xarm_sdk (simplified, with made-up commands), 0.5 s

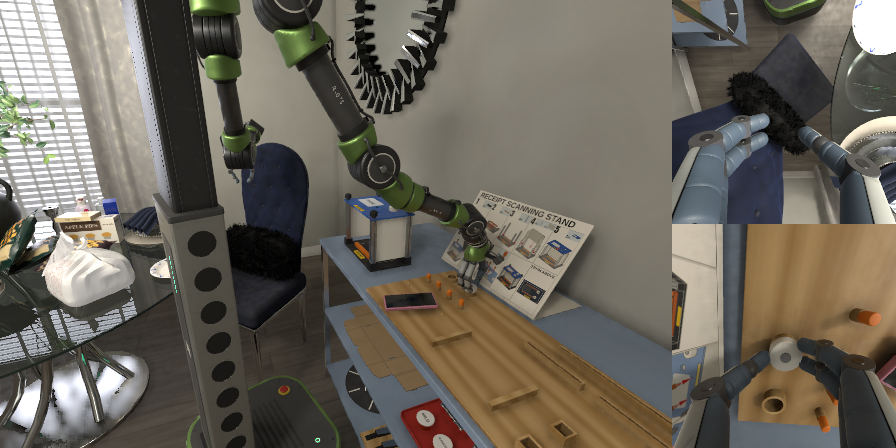R 603 -362 43, -5 0 -100, -100 1 5, 29, tips 0 -23 145, 12 22 147, -12 23 147. L 248 638 254, 0 0 -100, -93 37 0, 32, tips 0 25 145, 12 -25 146, -12 -25 147. Base. Camera -256 -867 582, 53 77 -34, 82 -57 -2
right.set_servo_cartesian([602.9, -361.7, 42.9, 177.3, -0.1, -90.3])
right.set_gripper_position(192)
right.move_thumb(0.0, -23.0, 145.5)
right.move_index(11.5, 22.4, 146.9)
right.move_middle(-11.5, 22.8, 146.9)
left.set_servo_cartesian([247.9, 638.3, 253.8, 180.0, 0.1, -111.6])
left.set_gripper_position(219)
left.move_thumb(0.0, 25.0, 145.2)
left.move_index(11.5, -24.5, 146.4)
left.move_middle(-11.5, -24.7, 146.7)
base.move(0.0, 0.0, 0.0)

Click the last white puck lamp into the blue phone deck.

right.set_servo_cartesian([602.7, -358.6, 59.0, 177.2, -0.1, -89.3])
right.set_gripper_position(75)
right.move_thumb(0.0, 3.0, 133.5)
right.move_index(11.5, 1.4, 138.9)
right.move_middle(-11.5, 1.8, 138.9)
left.set_servo_cartesian([248.0, 638.4, 253.7, 180.0, 0.1, -111.6])
left.set_gripper_position(220)
left.move_thumb(0.0, 25.2, 145.2)
left.move_index(11.5, -24.6, 146.3)
left.move_middle(-11.5, -25.3, 146.7)
base.move(0.1, 0.0, 0.0)
